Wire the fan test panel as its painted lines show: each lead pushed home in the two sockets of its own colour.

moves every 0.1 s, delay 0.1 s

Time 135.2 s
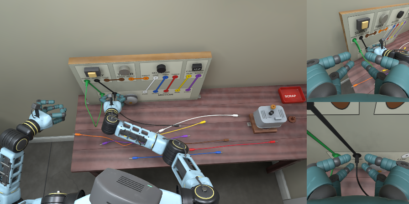C563 R452761394494547588600500507025t519479609i519521610m481517631r481483631e525746317 L406714358541542581589500455025t519520609i519479609m481483631r481517631e367743260

R539454474501493500500e538512498
R548456479501492500500e548508500
R555461485501490500500e556504500
R559464490501488500500e561501498
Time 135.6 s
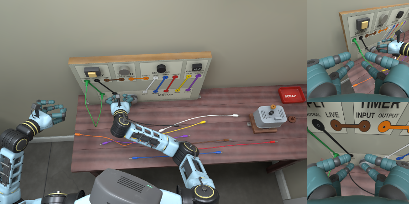C563 R464747386487546588599500515025t519479609i519521610m481516631r481483631e537750316 L406714358541542581589500455025t519520609i519479609m481483631r481517631e367743260

R562467494501487500500e565497494
R564470497501487500500e567494490
R566473498502487500500e568490485
R566474498502487500500e569486480
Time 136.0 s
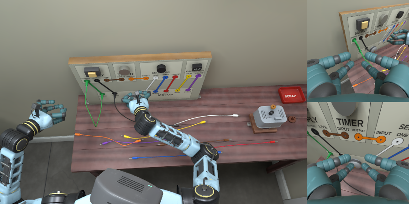C563 R483737384475546585596501528025t519479609i519521610m481516631r481483631e557750315 L406714358541542581589500455025t519520609i519479609m481483631r481517631e367743260

R567475497502488500500e568482474
R567476495501488500500e567478469
R567477493501489501500e565474463
R567477490501489501500
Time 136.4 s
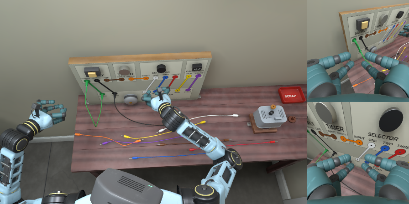C563 R504730383463545582591500541025t519479609i519521610m481516631r481483631e579745307 L406714358541542581589500455025t519520609i519479609m481483631r481517631e367743260

R566477487501490501500
R565477484501491500500
R564478480501493500500
R560478477502494500500e535463440
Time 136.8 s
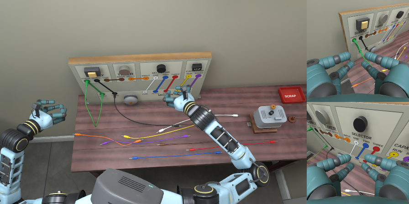C563 R525723379454544577586501551025t519479609i519521610m481516631r481483631e598734292 L406714358541542581589500455025t519520609i519479609m481483631r481517631e367743260

R556477472e516495447
R553479469e499524457
R547484470
R538489474
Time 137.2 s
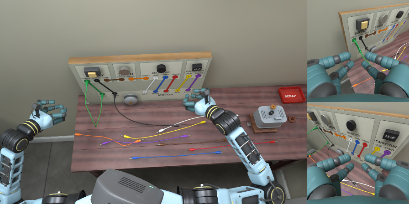C563 R542717371450542576584500555025t519479609i519521610m481516631r481483631e606730275 L406714358541542581589500455025t519520609i519479609m481483631r481517631e367743260

R526493481500501500500
R515496488
hold
hold
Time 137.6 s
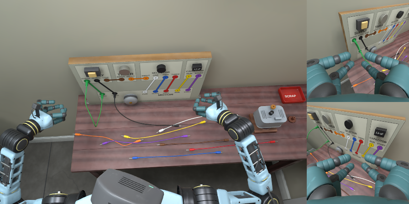C563 R550714365451542576584500554025t519479609i519521610m481516631r481483631e603737268 L407714358541542581589500455025t519520609i519479609m481483631r481517631e367743260

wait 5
R499499499
hold
hold
hold
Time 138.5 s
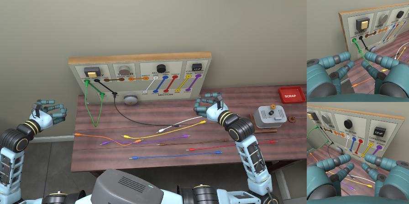C563 R550714365451542576584500554025t519479609i519521610m481516631r481483631e603738268 L407714358541542581589500455025t519520609i519479609m481483631r481517631e367743260

hold
R500500499 B500492501
B499481503
B498473504
B498476503
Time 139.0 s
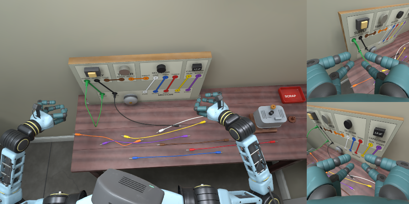C563 R552714365451543576584500554025t519479609i519521610m481516631r481483631e606738269 L408715358541542581589500455025t519520609i519479609m481483631r481517631e371743260

B499487501
hold
hold
hold
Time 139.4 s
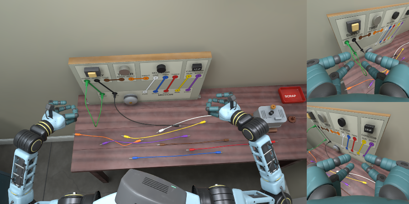C563 R561715365450542576584501555025t519479609i519521610m481516631r481483631e613738269 L418714357540542581590501455025t519520609i519479609m481483631r481517631e377743259

hold
hold
hold
hold
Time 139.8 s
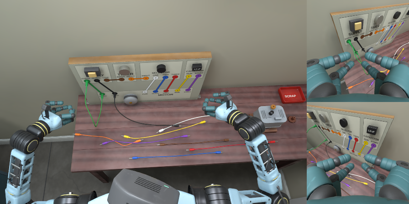C563 R559714365450542576584500555025t519479609i519521610m481516631r481483631e612738269 L416714357540542581590500455025t519520609i519479609m481483631r481517631e377743259

hold
L510507507500505500500
L524514515500511500500
L540522520500517500500
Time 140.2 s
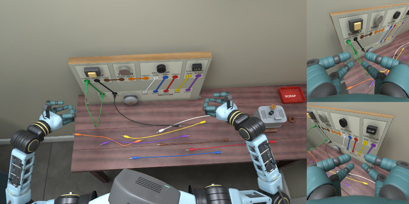C563 R559714365450542576584500555025t519479609i519521610m481516631r481483631e613738269 L416715358541542581589500454025t519520609i519479609m481483631r481517631e377743259

L549528520500520500500
L555531517500521500500
L559532514500521500500
L561533510501520499500
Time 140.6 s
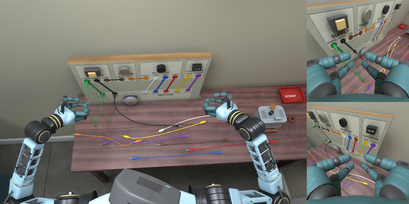C563 R559714366450542576584500555025t519479609i519521610m481516631r481483631e613738269 L431723364556542571578500438025t519520609i519479609m481483631r481517631e376740265

L563533508501520499500
L563533505501519499500
L564533504500519500500
L564532502500518500500
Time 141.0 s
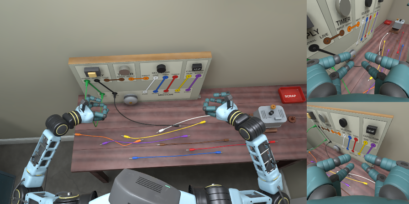C563 R559714366450542576584500555025t519479609i519521610m481516631r481483631e613738269 L450733368570542558564500423025t519520609i519479609m481483631r481517631e380744275

L565532501500518500500
L565533499500518500500
L565533499500517500500
L565533498500517500500
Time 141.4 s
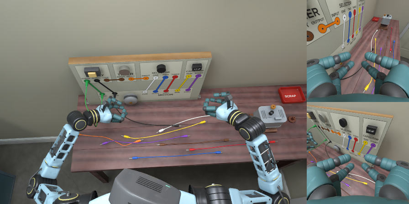C563 R559714366450542576584500555025t519479609i519521610m481516631r481483631e613738269 L471744368580542543547500412025t519520609i519479609m481483631r481517631e390751284

L564533498501516500500
L564533498501516500500
L564534499501516500500
L563535499500516500500
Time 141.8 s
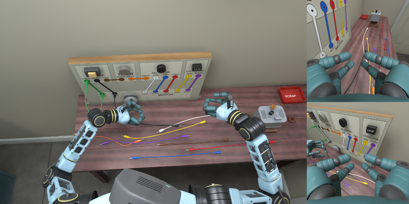C563 R559714366450542576584500555025t519479609i519521610m481516631r481483631e613738269 L494756368587542526529500404025t519520609i519479609m481483631r481517631e406756294

L563535499500515500500
L562536500500515500500
L561538500500514500500
L559541502501514500500
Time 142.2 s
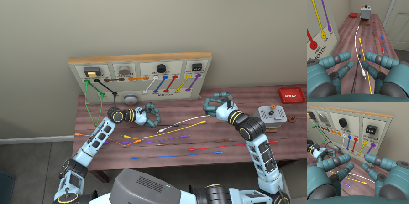C563 R560714366450542576584500555025t519479609i519521610m481516631r481483631e613738269 L511766368590541512514500401025t519520609i519479609m481483631r481517631e418757300

L555542503501513500500
L543539502501510500500
L529532500500507500500
L516522499
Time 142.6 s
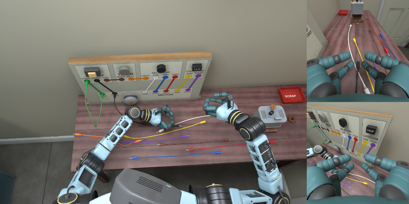C563 R560714366450542576584500555025t519479609i519521610m481516631r481483631e613738269 L529780369591541499499500400025t519520609i519479609m481483631r481517631e436755306

L507513499
hold
hold
hold
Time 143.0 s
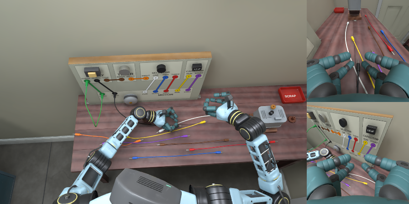C563 R559714366450542576584500555025t519479609i519521610m481516631r481483631e613738269 L533786369591541496496500400025t519520609i519479609m481483631r481517631e442753307

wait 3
L498499499
L497499499
hold
hold
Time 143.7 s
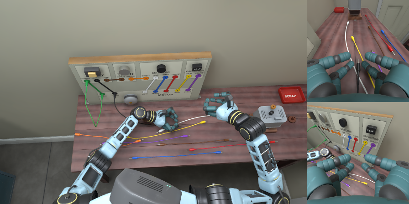C563 R560714366450542576584500555025t519479609i519521610m481516631r481483631e613738269 L533786369591541496496500400025t519520609i519479609m481483631r481517631e441753307

hold
hold
L497503497501500501500
L496508496
L496513496
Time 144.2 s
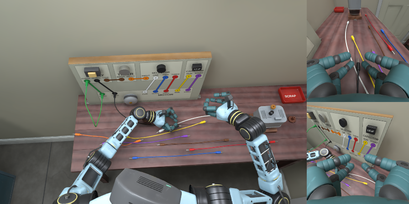C563 R560714366450542576584500555025t519479609i519521610m481516631r481483631e613738269 L532787369591542497496500400025t519520609i519479609m481483631r481517631e441754307

L497515497
L499514498
L499511499
hold
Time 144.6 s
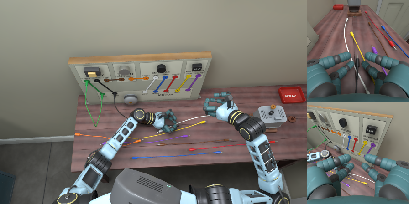C563 R560714366450542576584500555025t519479609i519521610m481516631r481483631e613738269 L532791369591542497496500400025t519520609i519479609m481483631r481517631e442754306

hold
hold
hold
Lm500506500r500494500
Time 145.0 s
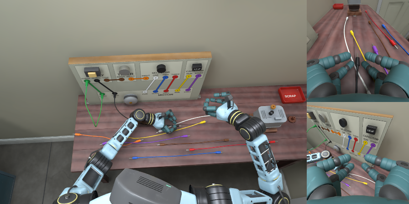C563 R560714366450542576584500555025t519479609i519521610m481516631r481483631e613738269 L532792369591542497496500400025t519520609i519479609m481483631r481517631e442754306

Lm500507500r500493500
hold
Lr500495500
Lm500506498r500493499
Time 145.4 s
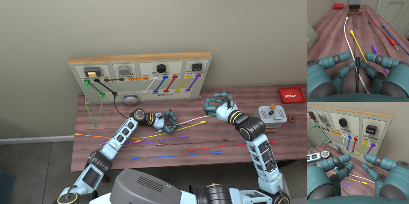C563 R560714366450542576584500555025t519479609i519521610m481516631r481483631e613738269 L532792369591542497496500400025t519520609i519479609m481487632r481513632e442754306

Lm500509497r500491498
Lm500512496r500489496
Lm500514495r500488495
Lm500515494r500487494
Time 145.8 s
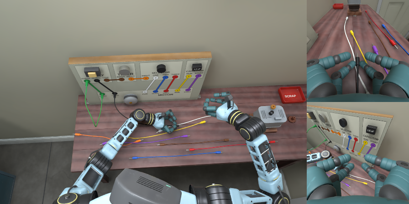C563 R560714366450542576584500555025t519479609i519521610m481516631r481483631e613738269 L532792369591542497496500400025t519520609i519479609m481488632r481511632e442754306

Lm500516493
hold
hold
hold
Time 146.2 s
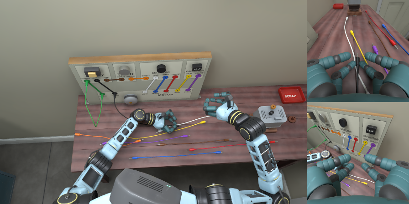C563 R560714366450542576584500555025t519479609i519521610m481516631r481483631e613738269 L532792369591542497496500400025t519520609i519479609m481488632r481511632e442754306

L494486501500495501500
L487472502500490501500
L474462505500482501500
L463458506500475500500m500504498r500497498
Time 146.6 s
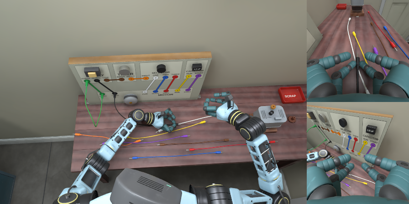C563 R560715366450542576584500555025t519479609i519521610m481516631r481483631e613738269 L530787370590543503503500400025t519520609i519479609m481489632r481511632e439755305

L455457507500470499500m500505498r500496497
L452458507500468499500m500507497r500494496
L450459506501468499500m500509496r500491496
L448460506501469499500m500511495r500489496
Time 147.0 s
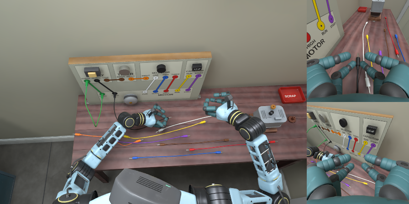C563 R559714365450542576584500555025t519479609i519521610m481516631r481483631e613738269 L516775373584544531534500406025t519520609i519479609m481488632r481512631e423760298

L447460506501470499500m500513495r500487496
L446461506500470499500
L445462506500470499500
L444463505500471500500
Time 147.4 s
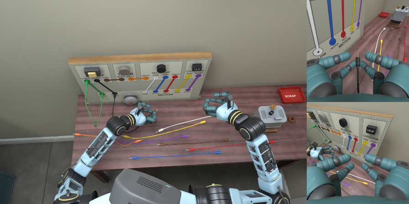C563 R559714366450542576584500555025t519479609i519521610m481516631r481483631e613738269 L499763376570544556562500422025t519520609i519479609m481489632r481511632e414763290

L444464505500471500500
L443465505500472500500
L442465505500472500500
L442466505500472500500
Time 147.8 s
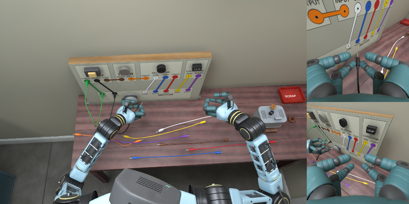C563 R560714366450542576584500555025t519479609i519521610m481516631r481483631e613738269 L481751378550544574583500444025t519520609i519479609m481489632r481511632e412765285

L441468505500472500500e499498503
L441469506500472500500
L440471507500473500500
L440472509500473501500
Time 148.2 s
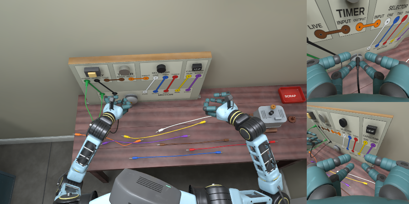C563 R559714366450542576584500555025t519479609i519521610m481516631r481483631e613738269 L463741380527544586596500471025t519520609i519479609m481489632r481511632e412764285

L440474512499474500500
L442478516499475500500e499489519
L451483520499480500500
L463488521500485500500
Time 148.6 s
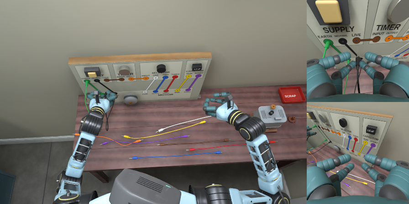C563 R560714366450542576584500555025t519479609i519521610m481516631r481483631e613738269 L444733385503545589600500497025t519520609i519479609m481489632r481511632e412762289

L476493517500490500500
L486496512
L493498507
hold
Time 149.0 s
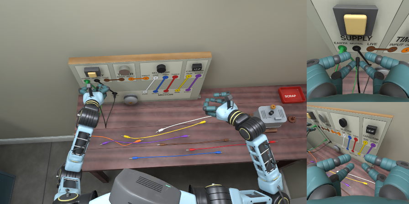C563 R559714366450542576584500555025t519479609i519521610m481516631r481483631e613738269 L436731390493545589600500508025t519520609i519479609m481489632r481511632e412760294

L498499501
hold
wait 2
L499500500
L498500502500502501500
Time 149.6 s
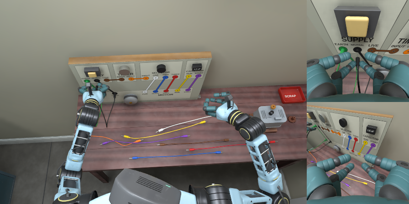C563 R559714366450542576584500555025t519479609i519521610m481516631r481483631e613738269 L436731391492545589600500509025t519520609i519479609m481489632r481511632e412759294

L496500504499503501500
L495499505499504500500
L496499506
L498499506
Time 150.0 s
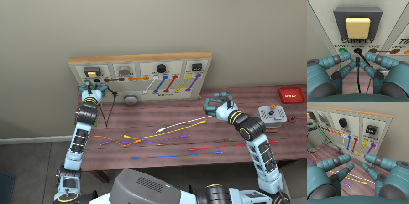C563 R559714366450542576584500555025t519479609i519521610m481516631r481483631e613738269 L435731393495546589600500505025t519520609i519479609m481489632r481511632e411758295

L499499506500501500500
L499499505
L499500505
L499500505
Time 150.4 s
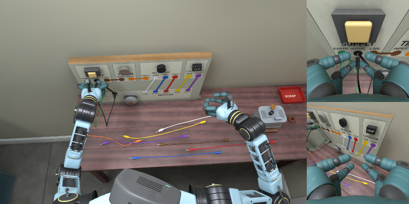C563 R559714366450542576584500555025t519479609i519521610m481516631r481483631e613738269 L435731395496546589600500504025t519520609i519479609m481489632r481511632e411758296

L499499505
L498499506m500503499r500498499
L498500507m500504498r500496498
L498500507m500506498r500495498
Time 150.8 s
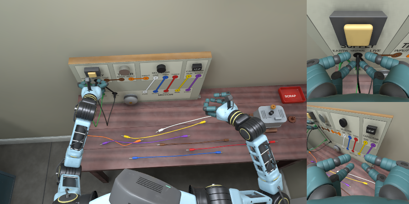C563 R559714365450542576584500555025t519479609i519521610m481516631r481483631e613738269 L434731397496546589600500504025t519520609i519479609m481488632r481512632e412757297

L499500506m500508497r500492497
Lm500509497r500490497
Lm500511496r500489496
hold
hold
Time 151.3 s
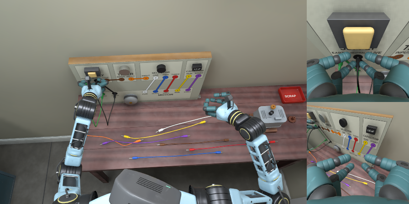C563 R559714365450542576584500555025t519479609i519521610m481516631r481483631e613738269 L434731398496546589600500504025t519520609i519479609m481489631r481511631e412757298

Lm500494500r500506500
Lm500491500r500509500
Lm500492499r500508499
Lm500495500r500505500
Lm500499500r500501500
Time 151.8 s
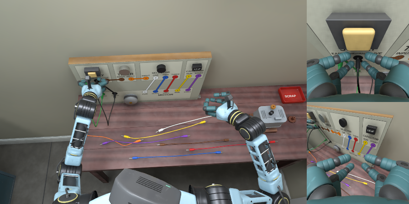C563 R559714366450542576584500555025t519479609i519521610m481516631r481483631e613738269 L434731399496546589600500504025t519520609i519479609m481482631r481517631e412757298

Lm500502500r500498500
hold
hold
hold
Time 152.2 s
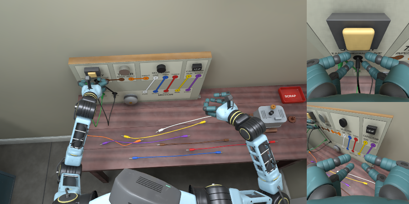C563 R559714366450542576584500555025t519479609i519521610m481516631r481483631e613738269 L434731399496546589600500504025t519520609i519479609m481483631r481517631e412757298

L499502491
L499504484500499499500
L499504485
L499503490
hold
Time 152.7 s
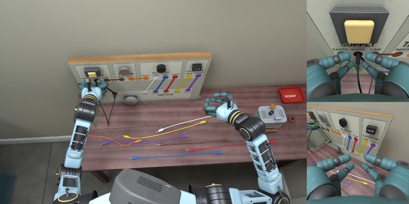C563 R559714366450542576584500555025t519479609i519521610m481516631r481483631e613738269 L434732395496546589600500505025t519520609i519479609m481483631r481517631e412758296

hold
hold
hold
Lm500507500r500493500
Lm500511498r500490498
